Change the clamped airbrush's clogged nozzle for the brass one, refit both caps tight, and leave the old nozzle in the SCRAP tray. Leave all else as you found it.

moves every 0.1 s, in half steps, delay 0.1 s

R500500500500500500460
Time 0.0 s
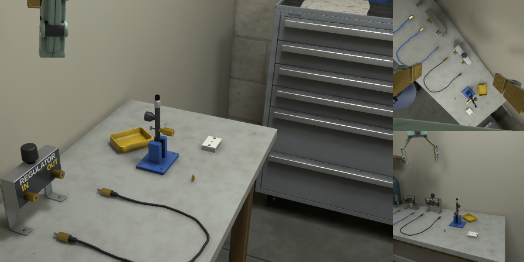C529 R443556427485599506465489593176e546416372

R511502509501502502460
R527504523501506502460
R547506541501512504460
R564512559503516508460
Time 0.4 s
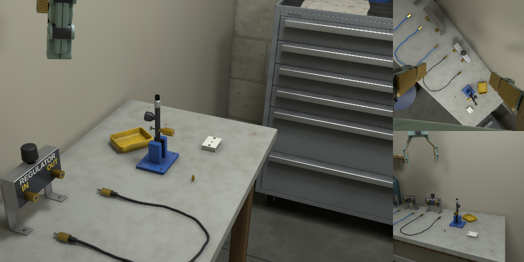C529 R446557431485599507468488594153e547415372

R580518568503520508460
R588522576504522507460
R591528577504522507460
R593534579506522506460
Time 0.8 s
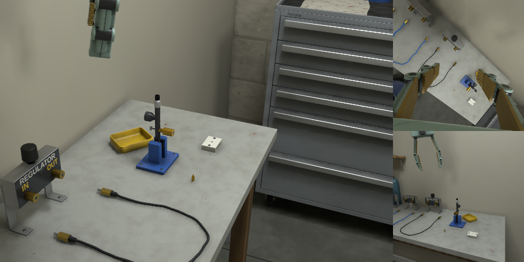C529 R463561446480597511483485597095e557412377

R593538577506524504460
R592542573506524504460
R591546571505522503464
R588548568505522503500
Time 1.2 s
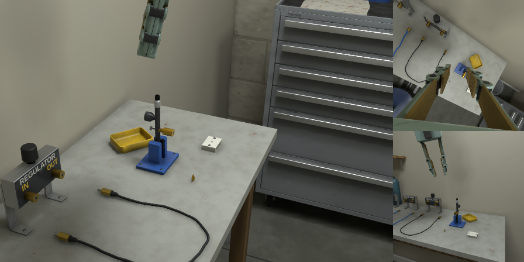C529 R482569462477596517500482598038e565411384

R577548561504520501500
R566542552504518501500
R551534538504514499500
R537526528504510499500
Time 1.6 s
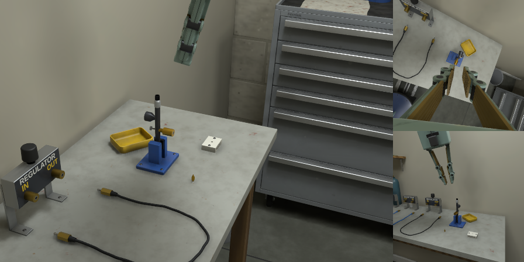C529 R498579474476595522514481597024e569413392

R522518516503506497500
R509506508
hold
hold
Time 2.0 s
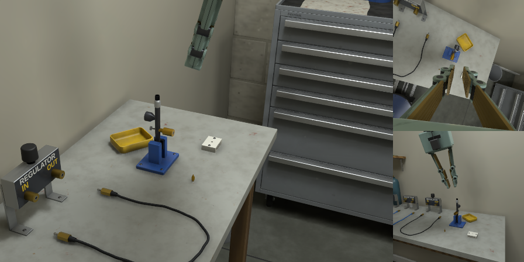C529 R502581477478595524517480596024e570414395

R498502501
R483512506497500497500
R464524512494500494500
R441538520485500486500
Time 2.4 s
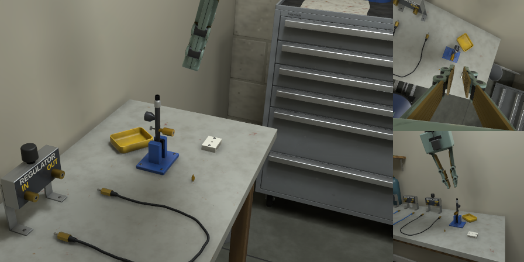C529 R500583478479595523517481597024e568415396

R428546524476500478500
R428556526473500477500
R440564522476500478500
R462564513483500487500
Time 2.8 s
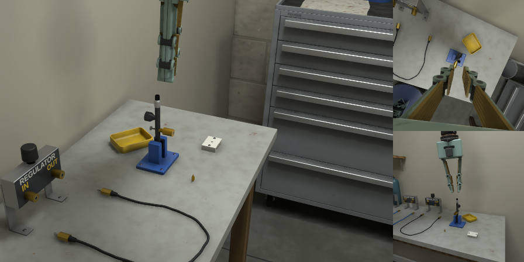C529 R486593483495600506515495599024e552429408

R477564508492500494500
R494552502
R498540501501498502500
R502530499
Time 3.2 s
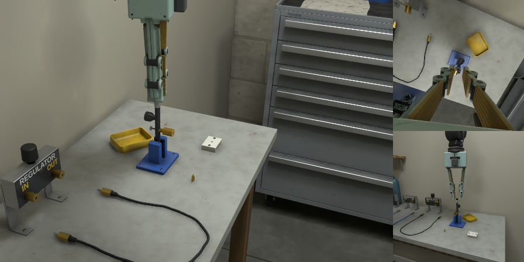C529 R481605484501600499515500599023e541443418

R502522499
R500512500
R500504500
hold
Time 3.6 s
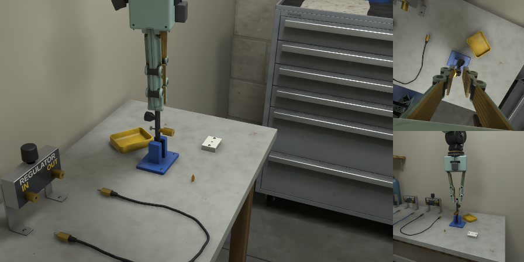C529 R481609484500600500514500599024e540445419

hold
hold
R500500500500500500476
hold
hold
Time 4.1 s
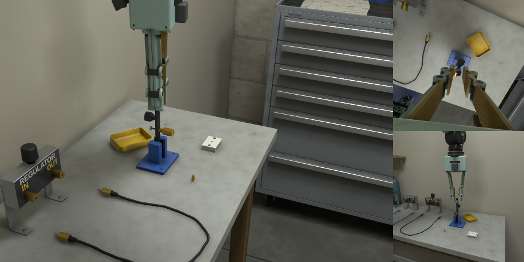C529 R481609484500600500514500599023e540445419

hold
R500500500
hold
R500498500500496500500
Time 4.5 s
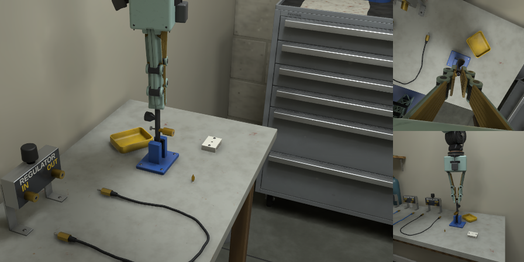C529 R482609484500600500514500599012e540445419

R500498500500468500500
R500498500500436500500
R500498500500420500500
R500498500500418500500
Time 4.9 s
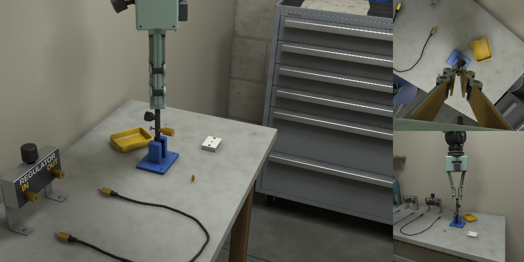C529 R482609484500600500483500599012e540445419

R500498500500420500500
R500498500500418500500
R500498500500418500500
R500498500500418500500
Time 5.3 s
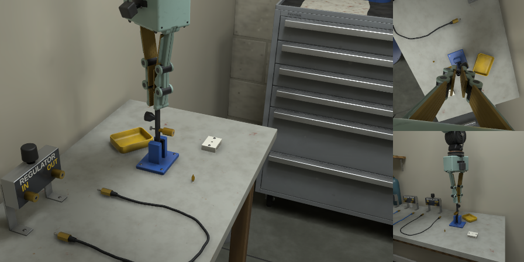C529 R481609484500600500430500571012e540445419

R500498500500418500500
R499498498500418500500
R499498498500420500500
R500498500500420500500
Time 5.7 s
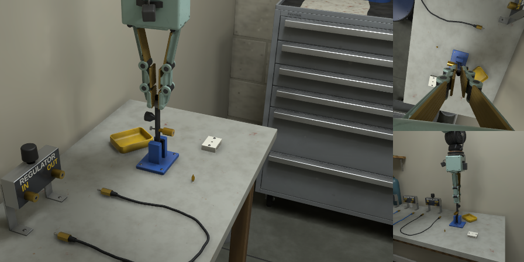C529 R481609484500600500402500518012e540445419

R500498500500418500500
R500498500500418500500
R499498498500418500500
R500498500500420500500
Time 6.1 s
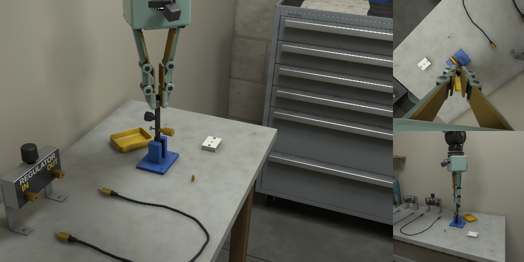C529 R481609484500600500409500459012e540445419

R500498500500420500500
R500498500500420500500
R500498500500418500500
R500498500500418500500
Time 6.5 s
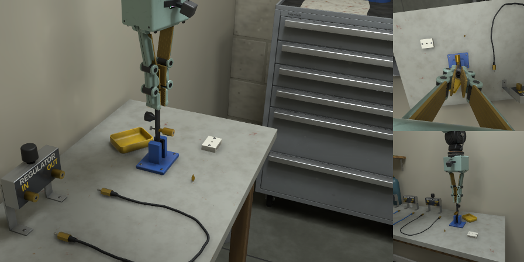C529 R481609484500600500447500415012e540445419

R500498500500418500500
R500498500500420500500
R500498500500420500500
R500498500500418500500
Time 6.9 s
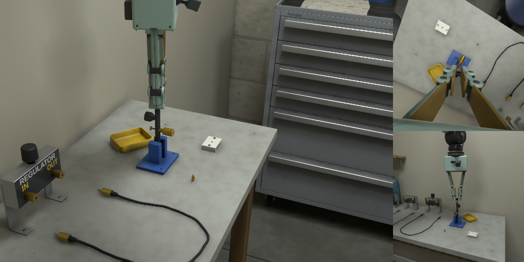C529 R481609484500600500505500400012e540445419

R500498500500418500500
R500498500500418500500
R500498500500418500500
R500498500500418500500
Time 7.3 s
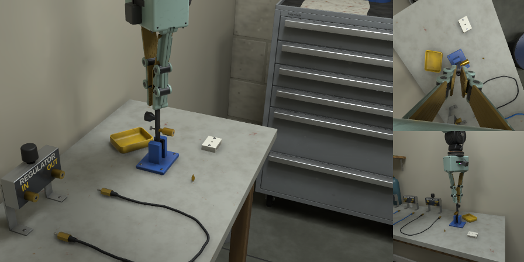C529 R481609484500600500561500421012e540445419

R500498500500420500500
R500498500500420500500
R500498500500418500500
R500498500500418500510
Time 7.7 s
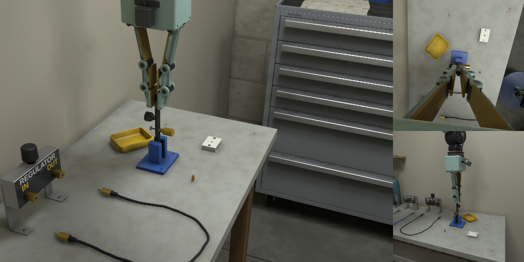C529 R481609484500600500595500470012e540445419

R500498500500440500507
R500498500500472500500
hold
hold
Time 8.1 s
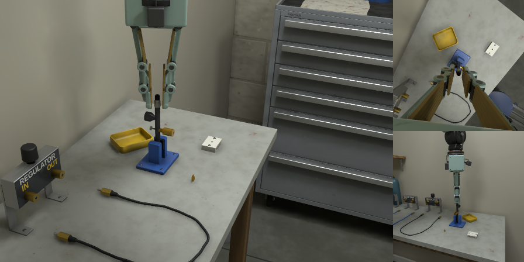C529 R481609484500600500600500505019e540445419

R500502500500522500500
R500502500500554500500
R500500500500576500500
R500500500500582500500
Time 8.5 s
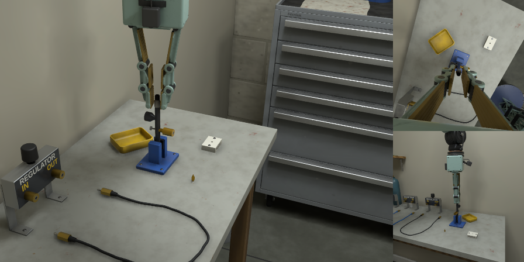C529 R481609484500600500598500480019e540445419

R500500500500582500500
R500500500500582500500
R500500500500582500500
R500500500500582500500
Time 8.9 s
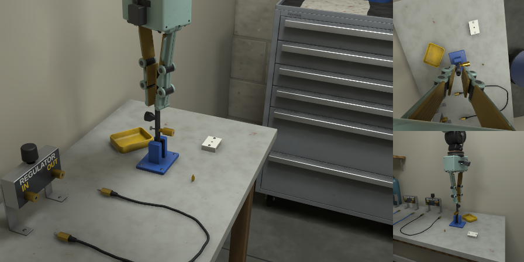C529 R481609484500600500568500427019e540445419

R500500500500580500500
R500500500500580500500
R500500500500582500500
R500500500500582500500
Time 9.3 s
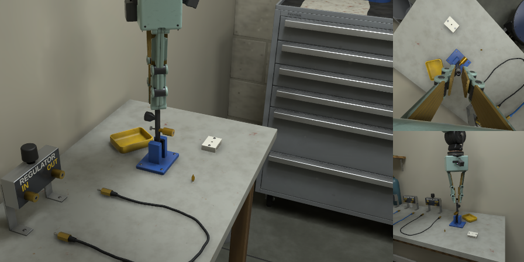C529 R481609484500600500515500401019e540445419

R500500500500580500500
R500500500500580500500
R500500500500582500500
R500500500500582500500
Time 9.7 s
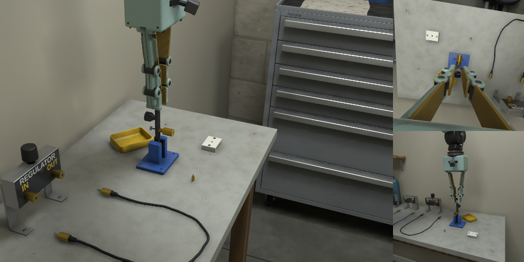C529 R481609484500600500456500410019e540445419

R500500500500582500500
R500500500500580500500
R500500500500580500500
R500500500500582500500
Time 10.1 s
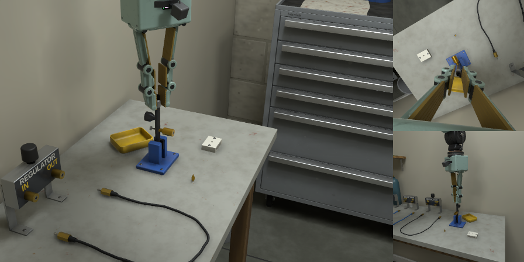C529 R481609484500600500413500451019e540445419

R500500500500582500500
R500500500500582500500
R500500500500580500500
R500500500500580500500
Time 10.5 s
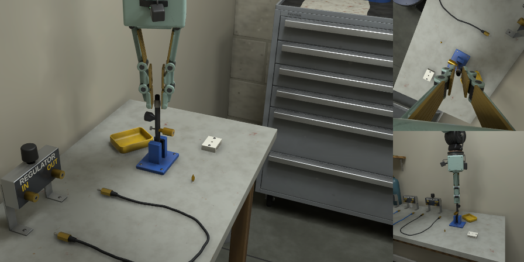C529 R481609484500600500400500510019e540445419

R500500500501580502500
R500500500501582502500
R502500499500582500500
R500500500500582500500
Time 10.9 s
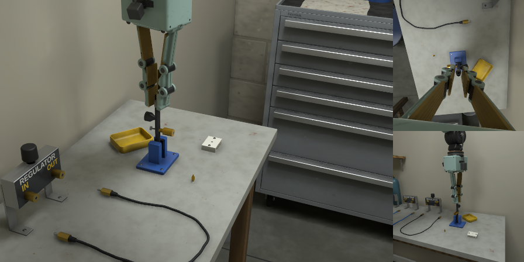C529 R481609484500600500423500564019e540445419

R500500500500582500500
R500500500500582500500
R500500500500580500500
R500500500500580500500
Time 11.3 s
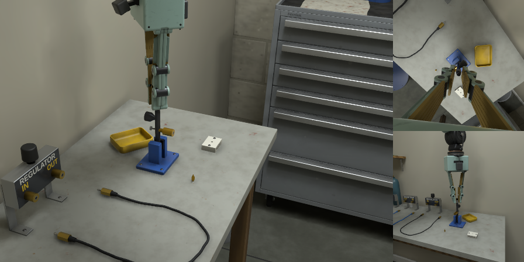C529 R481609484500600500474500597019e540445419

R500500500500572500500
R500500500500542500500
hold
R500500500500500500500
